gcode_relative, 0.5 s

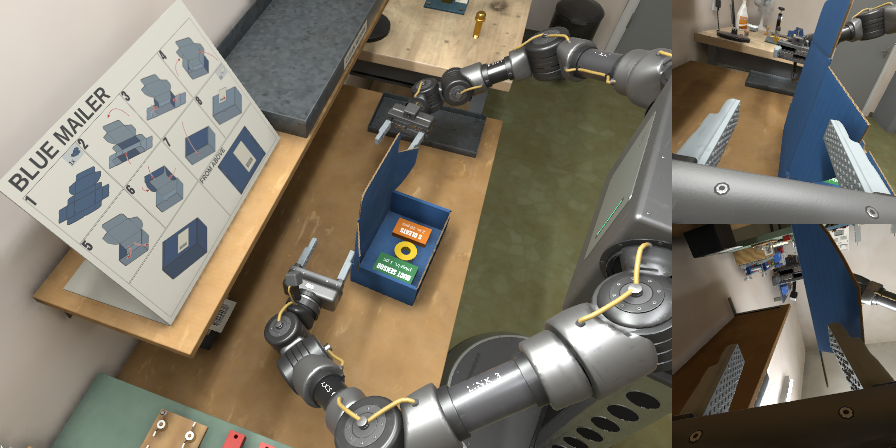R 590 -148 183, -1 100 0, -100 -1 1, 75. L 567 200 183, 13 -99 0, -99 -13 1, 75. Base. Camera 269 705 1073, 29 -52 -80, -87 -50 0

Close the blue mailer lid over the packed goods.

T1 G91 G1 X-36.0 Y45.9 Z0.0 A0.2 B-0.2 C2.3 S62.1
T2 G91 G1 X-30.1 Y-50.1 Z0.2 A0.2 B-0.4 C-2.3 S61.8
